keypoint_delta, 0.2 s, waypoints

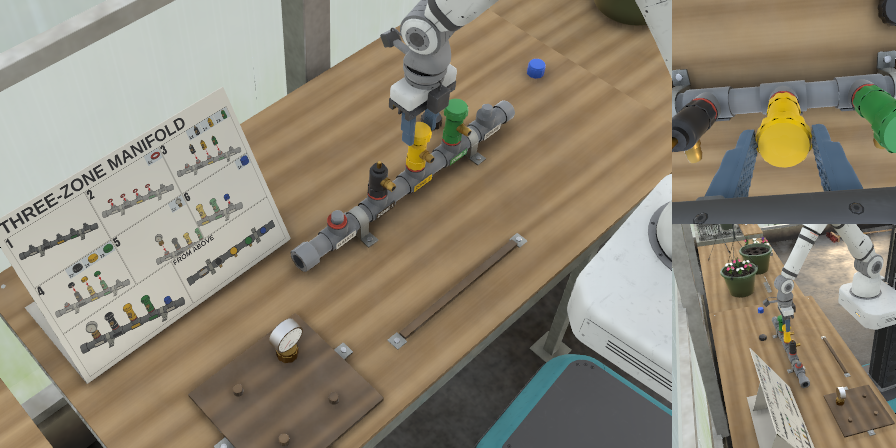R 140 1071 1039, 0 100 -1, 74 0 68, 43. Base. Camera 1228, 0 79 61, 100 0 0

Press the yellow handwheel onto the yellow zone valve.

R500501501508501508492501493 B500500500
